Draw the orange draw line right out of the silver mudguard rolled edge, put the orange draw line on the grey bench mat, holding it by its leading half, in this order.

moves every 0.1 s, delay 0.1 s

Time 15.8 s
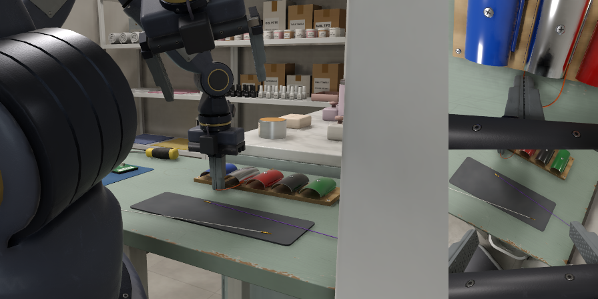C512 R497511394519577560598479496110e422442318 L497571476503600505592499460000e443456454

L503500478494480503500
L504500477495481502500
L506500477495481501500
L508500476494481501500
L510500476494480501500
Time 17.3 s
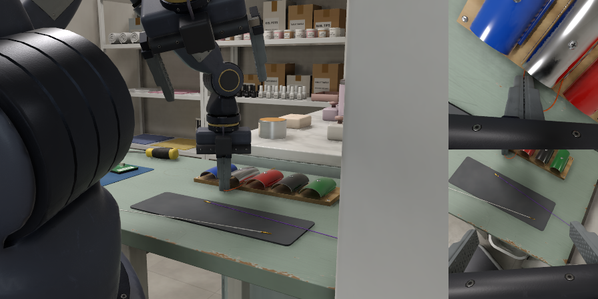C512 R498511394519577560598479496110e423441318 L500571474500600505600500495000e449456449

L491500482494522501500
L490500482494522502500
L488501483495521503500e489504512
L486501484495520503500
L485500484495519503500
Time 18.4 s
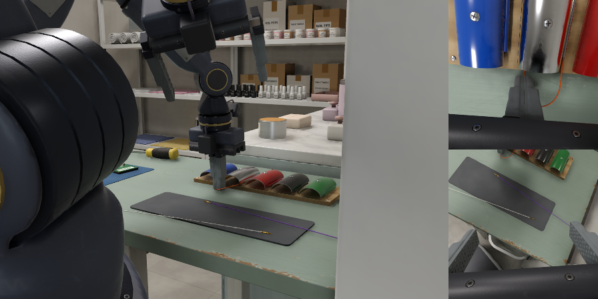C512 R498511394519578560598479496110e422442318 L497571475505600505584499446000e441456455

hold
hold
hold
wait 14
L485501485494508506500
L483501487495515506500
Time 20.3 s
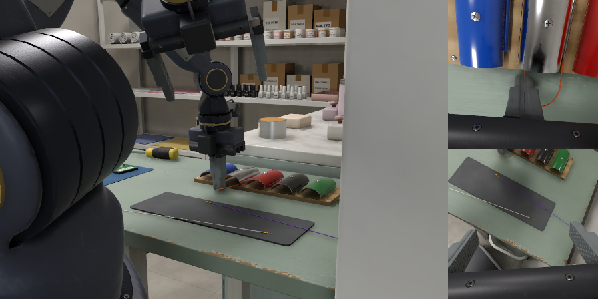C512 R498511394519577560598479496110e422442318 L497571475505600505584499446000e441456455

L482501489495518506500
L481501490495519506500
L480501491496519506500
L479501492496519506500
L479501493496519506500
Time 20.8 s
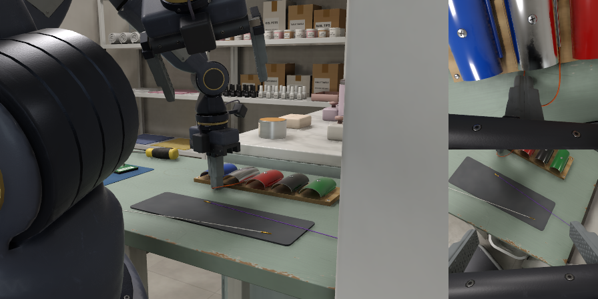C512 R498511394519577560598480496110e422442318 L496571476505600504564499423000e438457458

L478501494497519507500
L477501495497519507500
L476501497497518507500
L475501498497518507500
L474501499498519508500
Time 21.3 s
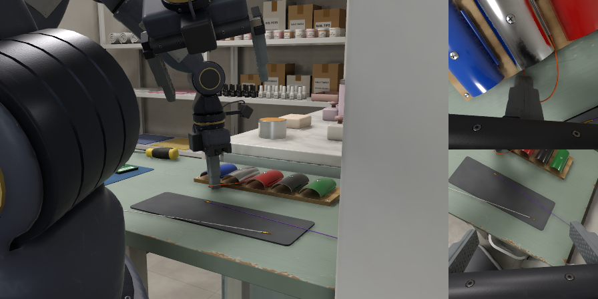C512 R498511394519577560598480496110e422442318 L495571478507600502534500406000e434459461

L472501500498519508500
L472501500498516508500
L474501497498503508500
L476501494498489509500
L478501492498483509500
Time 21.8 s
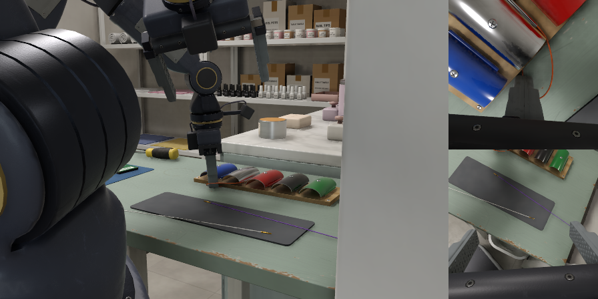C512 R498511393519577560598480496110e422442318 L494571479508600501509501400000e431460463

L480501491497481509500
L481501490497481508500
L482501489497481508500
L483501487497481508500
L485501486497481507500e507501497
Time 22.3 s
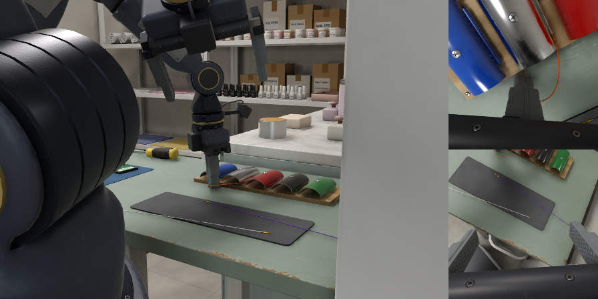C512 R498511394519577560598480496110e422442318 L494571478507600502541499409000e435458460

L486501485497481507500
L487501484496482507500
L488501482496482506500
L489501481496482506500
L490501480495481506500
